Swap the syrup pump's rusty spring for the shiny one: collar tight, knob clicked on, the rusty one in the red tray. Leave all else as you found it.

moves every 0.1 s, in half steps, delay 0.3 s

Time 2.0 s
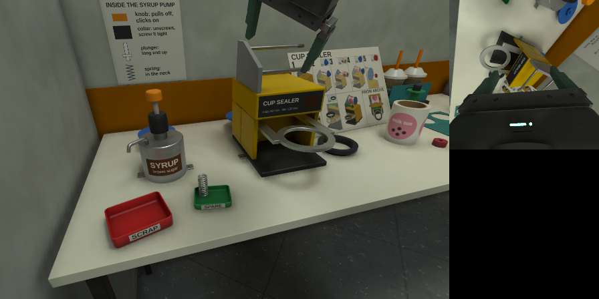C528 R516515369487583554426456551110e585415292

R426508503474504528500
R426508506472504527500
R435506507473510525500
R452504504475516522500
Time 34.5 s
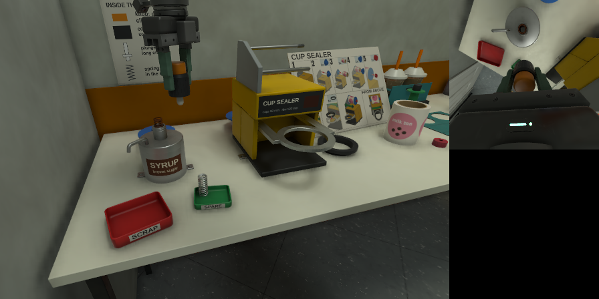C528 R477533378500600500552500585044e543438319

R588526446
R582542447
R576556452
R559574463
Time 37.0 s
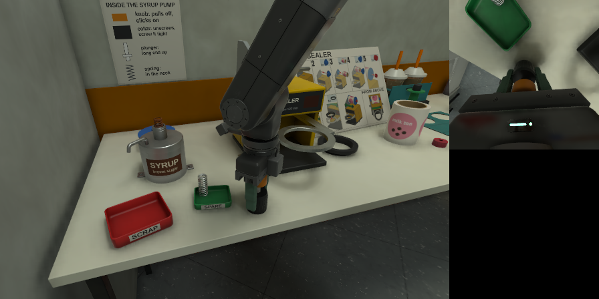C528 R513590355500600499552500585066e534447324

R503470499
R503448499
R500424500
R500406500503500502485
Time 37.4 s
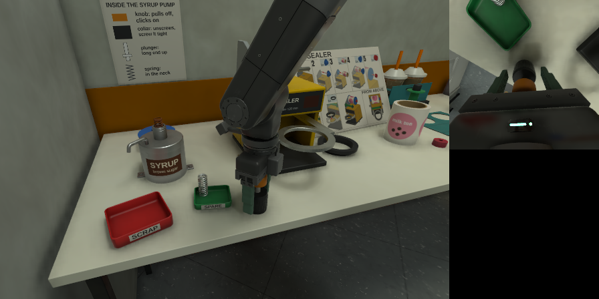C528 R513587355500600499552500585070e536445323

R500396500504500505500
R496394502506500509500
R487396508508500513500
R468412519510500517500
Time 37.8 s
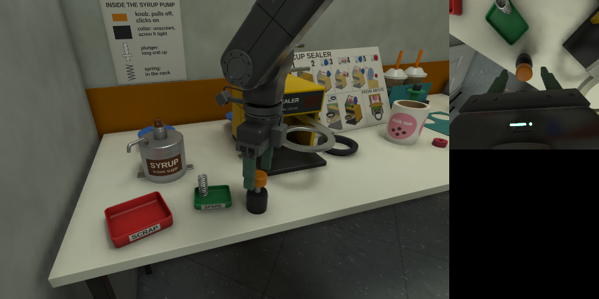C528 R513571355499600501552500585070e545436317

R441434537511500520500
R422458551511500520500
R411478556512500518500
R407490558510500517500
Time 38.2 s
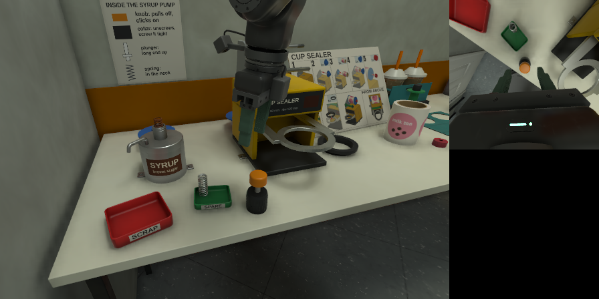C528 R508550358488599508552500585055e559425308

R407496558510500517500
R409498559510500517500
R410498558510500517500
R412496554510500517500
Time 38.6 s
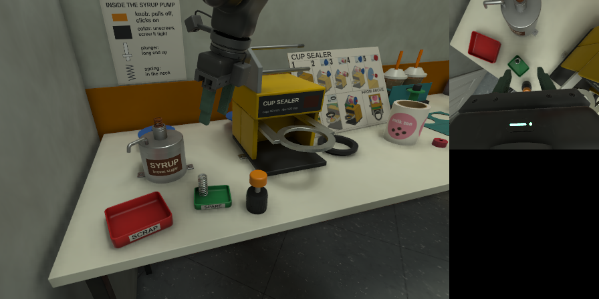C528 R485546373474595516552500585055e552430313

R416496552509500516500
R432496543508500513500
R453498531506500509500
R474498516503500507500
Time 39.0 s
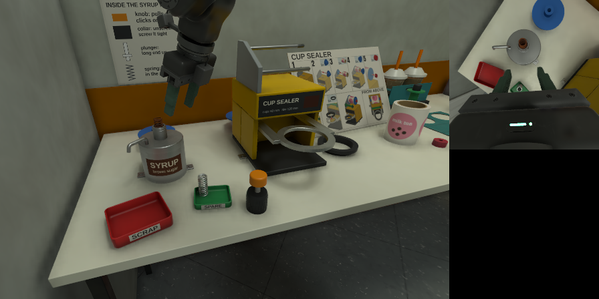C528 R466545385463590523552500585055e542439319

R491498506
hold
hold
hold
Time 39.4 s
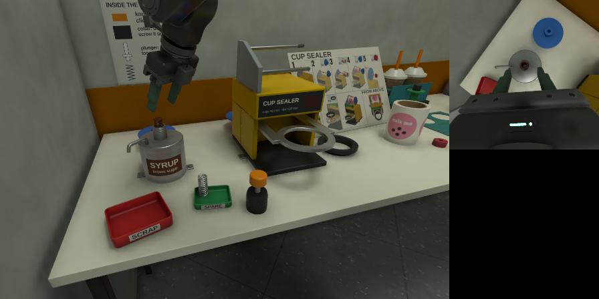C528 R458545390459588525552500585055e539442322

hold
R496514502
R489530505
R486540507
R486540510
R487538508
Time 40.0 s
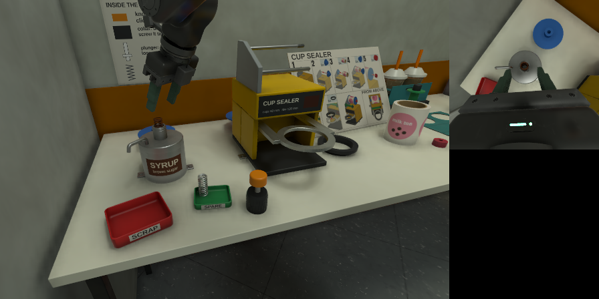C528 R458547390459588525552500585055e537444323

R491530506
R496516502
R500504500
hold
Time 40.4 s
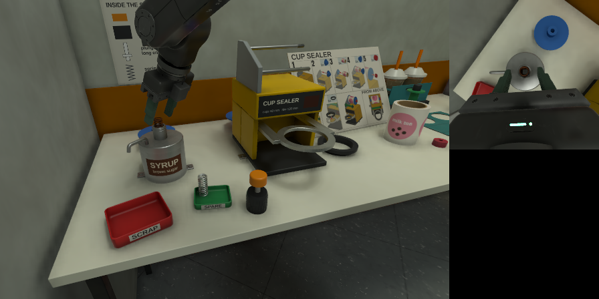C528 R455555392459588525552500585055e533449325

R501498498502500501460
R501498498500500500460
R502498501500500500460
R502498501
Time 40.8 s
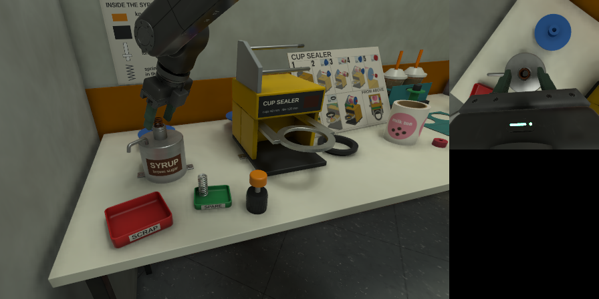C528 R454558393459588525552500585055e532451326

hold
R501498498500500500466
hold
hold
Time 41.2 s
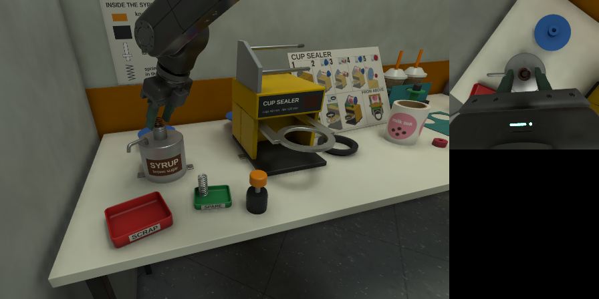C528 R454558393459588525552500585023e531451326

hold
hold
hold
hold
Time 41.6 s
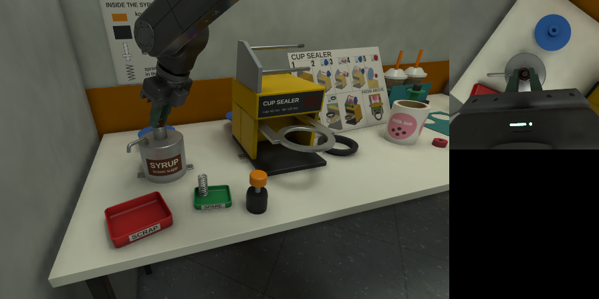C528 R454558393459588525552500585020e531451326

R503480499
R503462499
R501448498
R500442493
R500448468500498500500
R499462441500496500500
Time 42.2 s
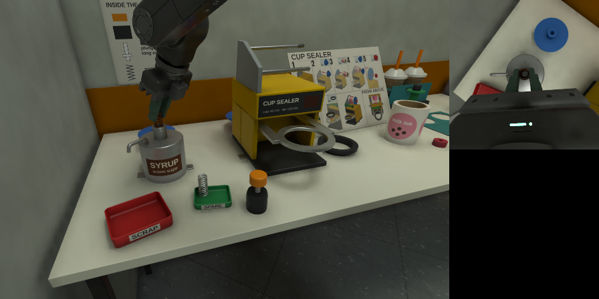C528 R454551393459588525552500585020e534448325

R497484418500494500500
R495502405500494500500
R495512400500496500500
R496516398500496500500
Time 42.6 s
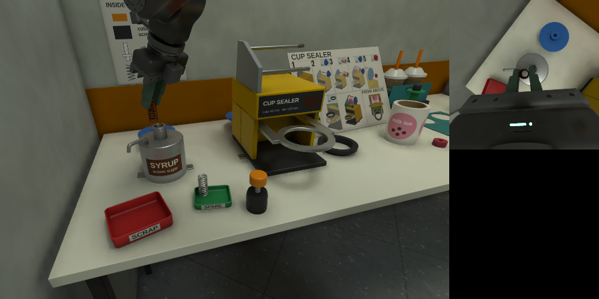C528 R453543381458588524550500587020e537441317

R496526403500494500500
R496540410500494500500
R497560423500494500500
R498574438500494500500
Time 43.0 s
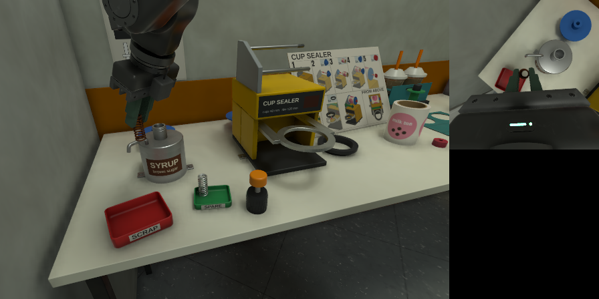C528 R452547359457588523547500588020e537438307

R501582460499494502500
R503578478
R502560489500496500500
R502540497
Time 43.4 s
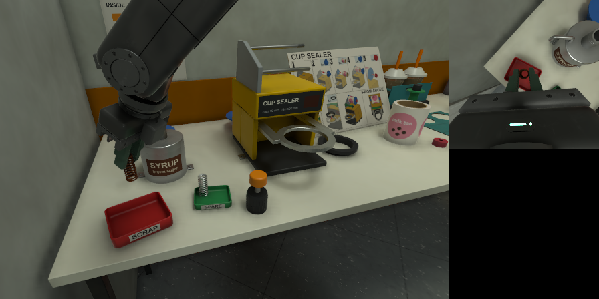C528 R451563346457588521543500590020e530443303

R503518499
hold
hold
hold
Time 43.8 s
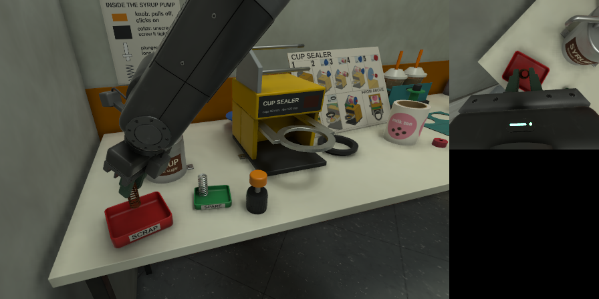C528 R451573344456588520542500591020e525448304

hold
hold
R502498501
hold
R503498502
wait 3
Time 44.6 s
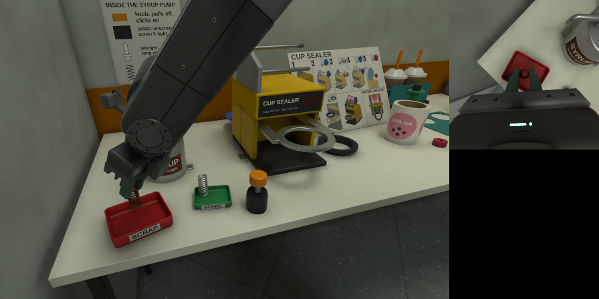C528 R451573344456588520542500591020e524448304

R501510498
R501522498
R503530499
R503532499
R502530501
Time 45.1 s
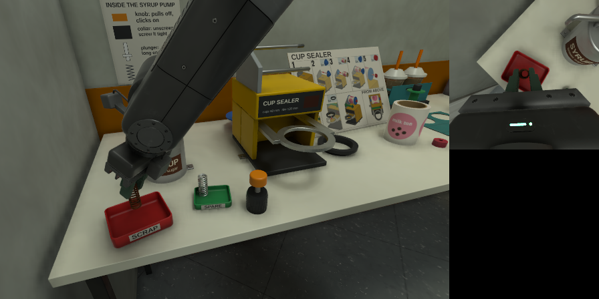C528 R451574344456588520542500591020e524449304

R502524501499500502500
R503514499
hold
hold
